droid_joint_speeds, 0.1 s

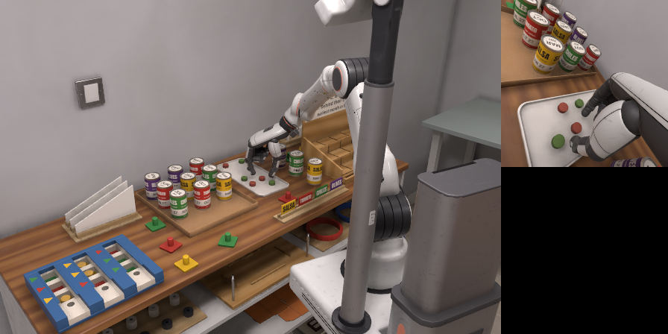R joints 11 30 94 34 56 -110, 696 16 39, 2 2 -100, 61 79 3, 28, tips 21 32 177, 21 100 178, 8 62 105, -14 57 94, -30 56 84. Torso joints 479. Base. Camera -713 709 820, 82 -38 -44, -42 -91 0

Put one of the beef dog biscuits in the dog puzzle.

[0.00, 0.02, 0.01, 0.03, -0.02, -0.02, 0.82, 0.001, 0.029, 0.000, -0.002, -0.017, 0.000, 0.000, 0.000, 0.000, 0.000, 0.000, 0.000, 0.000, 0.000, 0.000, 0.000, 0.000, 0.000, 0.00]
